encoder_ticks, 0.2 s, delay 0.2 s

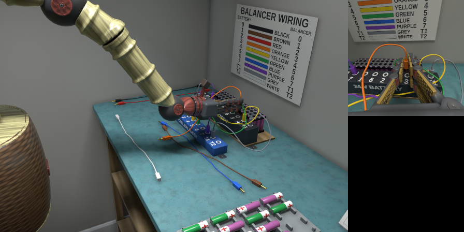R joints 12 22 78 45 155 47 15, 860 -92 129, 98 10 -18, 10 -99 -1, 11. Torso joints 300. Base. Camera 239 -877 576, 38 80 -45, 90 -43 0
2188,2299,2941,2554,3812,2586,2214,11,300,0,0,2048

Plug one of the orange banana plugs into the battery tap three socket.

2188,2305,2941,2552,3813,2586,2207,0,300,0,0,2048
